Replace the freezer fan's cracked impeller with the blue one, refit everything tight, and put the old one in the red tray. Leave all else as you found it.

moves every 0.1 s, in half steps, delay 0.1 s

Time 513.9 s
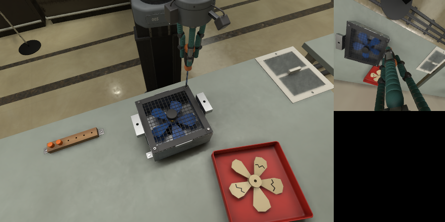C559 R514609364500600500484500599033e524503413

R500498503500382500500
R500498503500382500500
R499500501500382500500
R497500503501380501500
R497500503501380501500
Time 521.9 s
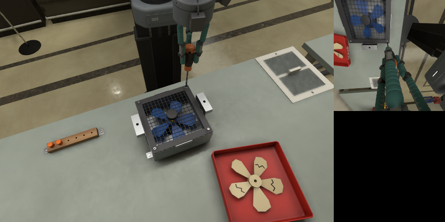C559 R514610365500600501422500562033e523503413

R500504497500620500500
R500504497500620500500
R500504497500622500500
R500504497500622500500
R499504499500620500500
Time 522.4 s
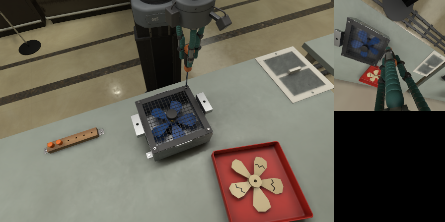C559 R514610364500600501520499598033e523503412

R499504499500620500500
R499504499500620500500
R497504500500622500500
R497504500500622500500
R499504501500620500500
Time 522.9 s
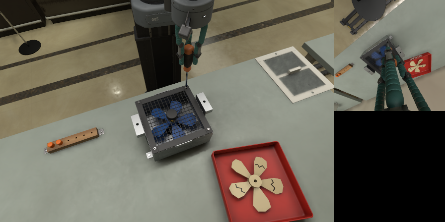C559 R513610364500600500596499527033e523503412

R499504501500612500500
R500504500500572500500
R500504500500528500500
hold
hold
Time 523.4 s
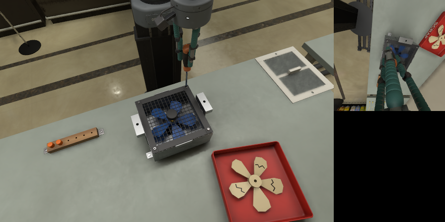C559 R513610364500600500597500474033e523503412

R500500500
R501496499500494500500
R501496499500452500500e503504506
R503498500500408500500
R503500500500386500500
R501500499500382500500
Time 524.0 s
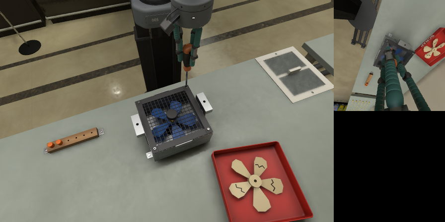C559 R513610364500600500598500519033e523504413

R501500499500382500500
R503498500499382499500
R503498503499382499500
R503500503500382500500
R501500501500382500500
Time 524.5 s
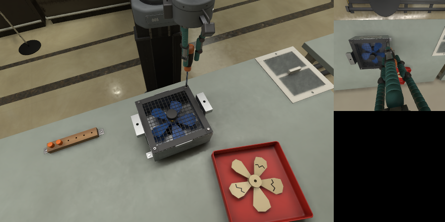C559 R514610364500600500528500596033e523503413

R501500501500382500500
R500500503500382500500
R500500503500380500500e503504500
R500500503500382500500
R499500504500382500500
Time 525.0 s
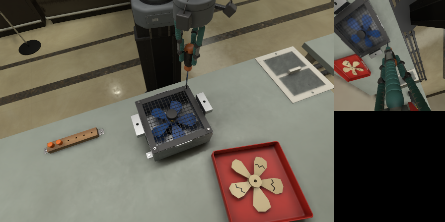C559 R514610365500600501427500568033e524503413

R497500503500382500500
R497500500500382500500
R497500500500382500500
R497500503500380500500
R499500501500380500500
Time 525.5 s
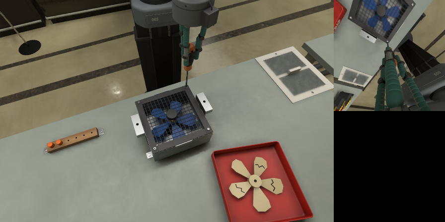C559 R514610365500600500406500467033e523503413

R497498497500382500500
R497500497501382501500
R497500500500382500500
R499504499500382500500e501502501
R499506499500398500500
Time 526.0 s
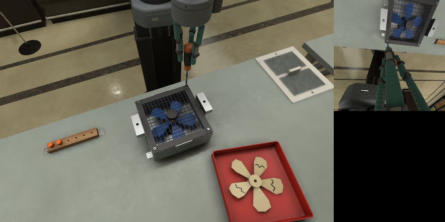C559 R513610365500600500487500401033e523503413

R500506500499478501500
R501506501499566501500
R501506501500610500500
R501506501500620500500
R503506500500622500500
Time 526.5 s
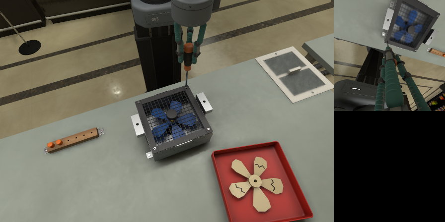C559 R513610365500600500463500407032e523503413

R503506500500620500500
R503506500500620500500
R501504499500620500500
R501504499500620500500
R501504499500620500500
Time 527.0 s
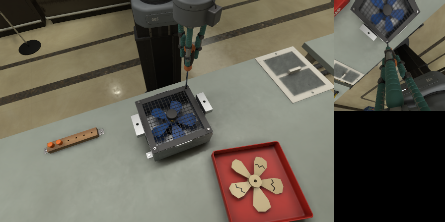C559 R514610365499600500400499490033e523503413

R501504499500620500500
R501504499500620500500
R501504499500622500500
R500504497500622500500
R500504497500620500500
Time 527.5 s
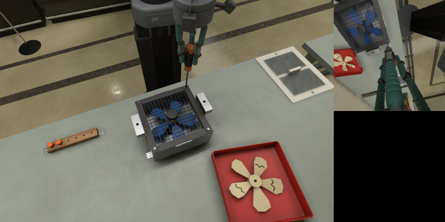C559 R514610365500600501446499584033e523503412

R500504497500620500500
R499504499500622500500
R499504499499622499500
R499504499499620499500e502506504
R499504499500620500500
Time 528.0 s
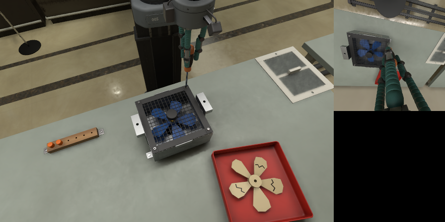C559 R514610364500600500551499586032e523504412

R500504500500620500500
R497504500500622500500
R497504500500620500500
R499504501500612500500
R500504500500572500500
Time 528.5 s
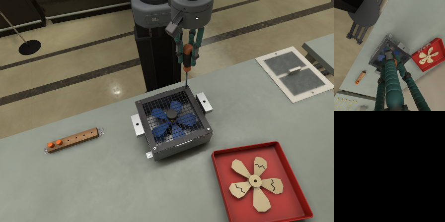C559 R513610364501600500600500495032e523504412

R500504500500528500500
hold
hold
R500500500
R501496499500494500500
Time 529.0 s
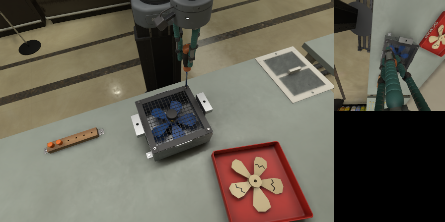C559 R513610364500600500597500474032e523504412

R501496499500452500500
R501498499500408500500
R503500500500386500500
R503498500500382500500
R503498500500382500500
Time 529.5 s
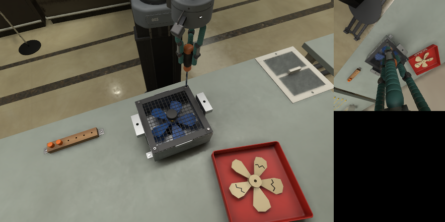C559 R514610364500600500587500550033e523504412

R501500501499382499500
R501500501499382499500
R501500501500382500500e503504503
R503500503500382500500
R503500503500380500500
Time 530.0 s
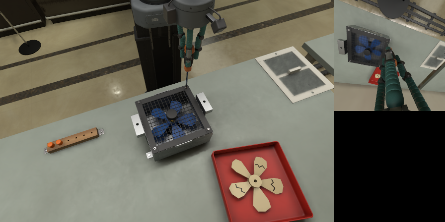C559 R514610364500600500496500600033e523504413

R500500503500380500500
R499500501500382500500
R499500501500382500500
R500498503500382500500
R499500504500382500500
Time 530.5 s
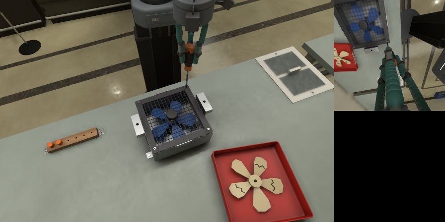C559 R514610365500600500409500541033e523503413

R499500501500382500500
R497500500500382500500
R497500500501382501500
R497500500501380501500e503502503
R497500500500380500500
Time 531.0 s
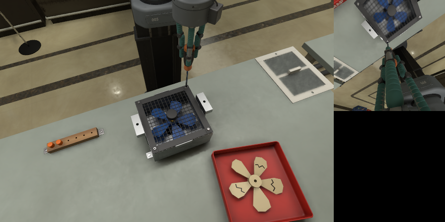C559 R514610365500600500422500438032e523503413

R497500503500382500500
R496500499499382501500
R498504496500382500500
R500506497500398500500
R500506500500478500500
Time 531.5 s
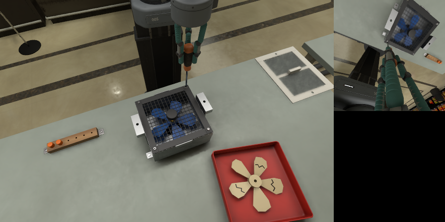C559 R513610365500600500515500401032e523503413

R501506501500566500500
R501506501500612500500
R501506501500620500500
R501504501500620500500
R503504500500620500500
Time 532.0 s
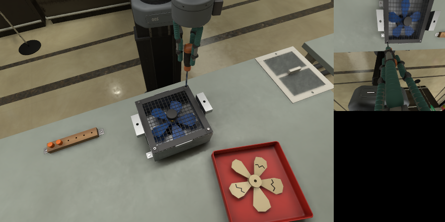C559 R513610365500600500435499424032e523503413

R503504500500620500500
R503504500500622500500
R503504500500622500500
R501504499500620500500
R501504499499620499500
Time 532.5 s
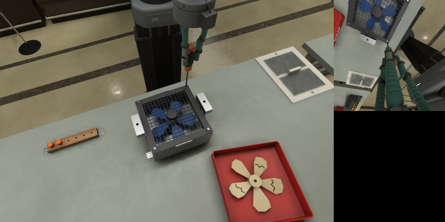C559 R514610365499600500403499523032e523503412

R501504499499620499500
R500504497500620500500
R501504496500620500500e503508497
R500504497500622500500
R500504500499622499500
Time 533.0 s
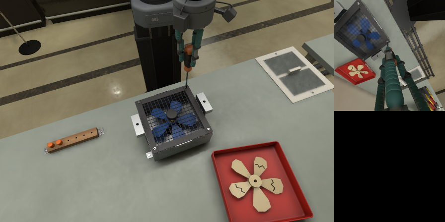C559 R514610364499600501476499597032e524504412

R499504499499620499500
R500504497500620500500
R500504497500620500500
R499504499499620499500
R497504500499622499500
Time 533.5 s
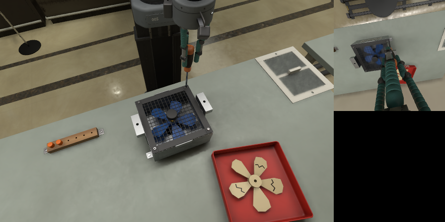C559 R514610364500600500575500566032e523504412

R497504500499622499500
R499504499500620500500
R499504499500612500500
R500504500500572500500
hold
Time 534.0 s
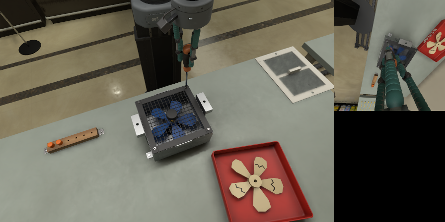C559 R513610364500600500597500476032e523504412

hold
R500504500500502500500
R500502500
R500500500
R500496500499494501500
R501496499499454501500
R501496499500412500500
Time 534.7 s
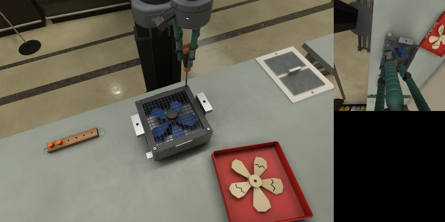C559 R513610364500600500598500480032e523504413

R501498499500394500500
R501500499500390500500e501502501
R503500500500390500500
R503500503500390500500
R501500501500390500500
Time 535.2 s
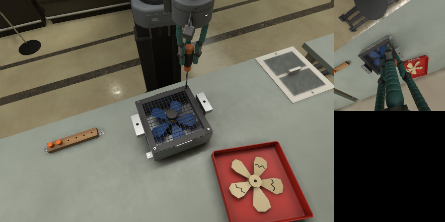C559 R514610364500600500571500570032e523504413

R501500499500390500500
R501500501500390500500
R501500501500388500500
R501500501500388500500
R500500503501390499500e503504503
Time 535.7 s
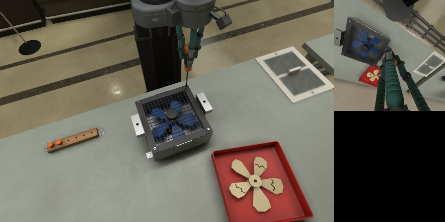C559 R514610364500600500476500597032e523503412

R500500503501390499500
R500498503500390500500
R500500503499388501500
R499502501500388500500
R499504501500390500500
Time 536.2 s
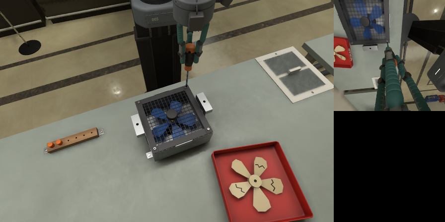C559 R514610365500600500405500530032e524503413

R497506500500406500500
R500506500500482500500
R501506499501566501500
R501506499501608501500
R501506499500618500500
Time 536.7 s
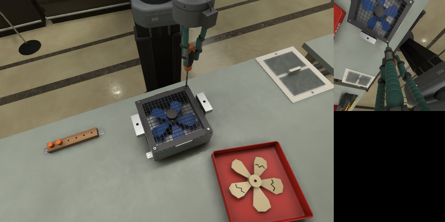C559 R514610365499600500401499514032e524503412

R501504499500620500500
R501502499501618499500
R501504499501618499500
R500504500500618500500
R500504500500618500500
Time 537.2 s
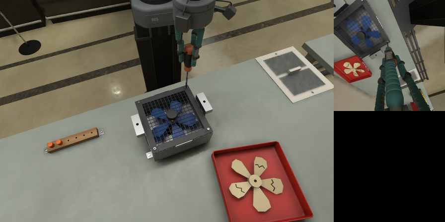C559 R514611364500600501476499597032e523503412

R499502499500610500500
R499502499501570499500
hold
hold
hold
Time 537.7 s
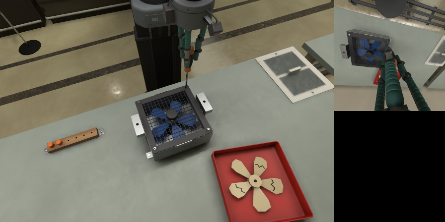C559 R514611364500600501528499596032e523504412

R501502501500536500500
R500502500500572500500
R500502500500586500500
R500502500500582500500
R500502500499554499500
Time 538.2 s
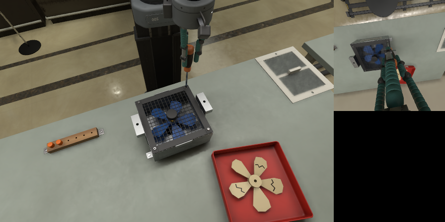C559 R514611364500600500569500573032e523503412

hold
hold
hold
R500502497501548499500
R499502499500588500500
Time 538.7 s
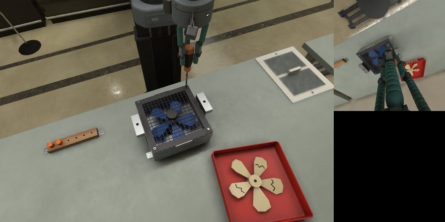C559 R514611364500600500581500558032e523504412

R499502499500570500500
hold
R500502500499508499500
hold
R501502499500504500490
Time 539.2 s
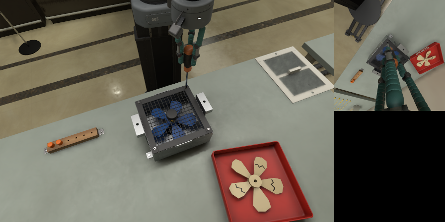C559 R513611364500600500597500524031e523503412

hold
hold
hold
hold
hold
R500500500
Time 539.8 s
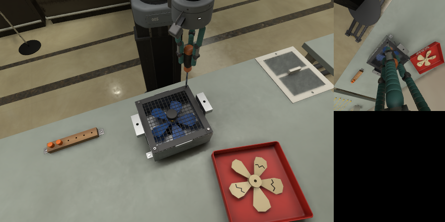C559 R513611364500600501597500524030e523504412

R500488500499500499500
R500474497499494499500
R505456489500472500500
R509458481500444500500
R515470473501416499500
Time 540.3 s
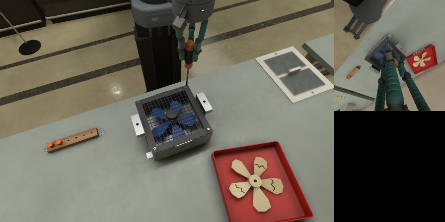C559 R514603362500600500590500543030e524503414

R518484467501398499500e504510482
R519494463499390499500
R520498467499386499500
R519498466499386499500
R518500461499386499500
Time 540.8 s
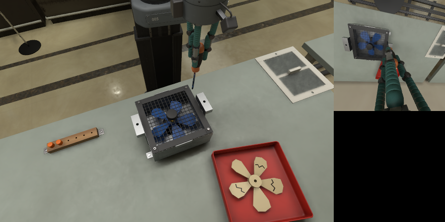C559 R519601353500600501512499599030e525505406

R518500464499386499500
R518498467499386499500
R518498467499386499500
R518500464499384499500
R518500464499384499500
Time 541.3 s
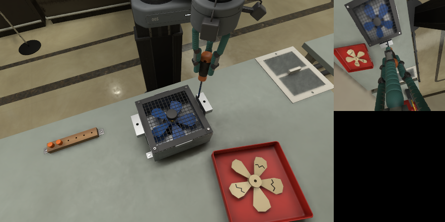C559 R524601343500600501419499558030e525506398

R516500466500386500500
R516500466500386500500
R516500466500386497500
R515500464500386497500e502510472
R515500464500386500500
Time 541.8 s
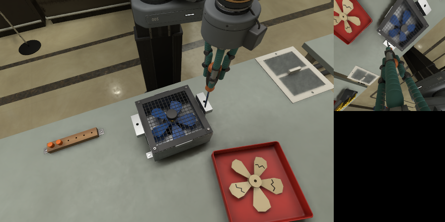C559 R528601334500600501409500458030e525508389

R516498466499386501500
R518498464499386499500
R515500464500390497500
R512500467499400499500
R511498474499424499500
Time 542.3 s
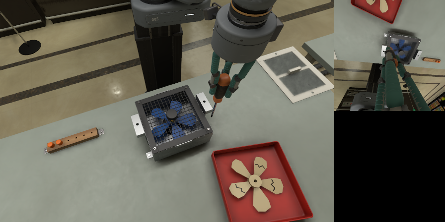C559 R532601325500600500488500401030e525510380

R508498486500450500500
R504500493500474500500
hold
hold
hold
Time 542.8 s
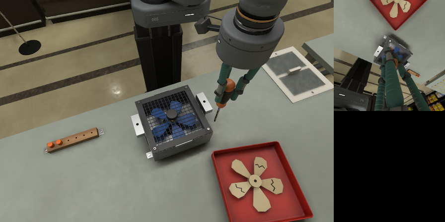C559 R534601322500600500512500401030e524510378

R497500500500488500500
R494502497500472500500
R490502493500448500500
R487502490499430499500
R486504489499420499500
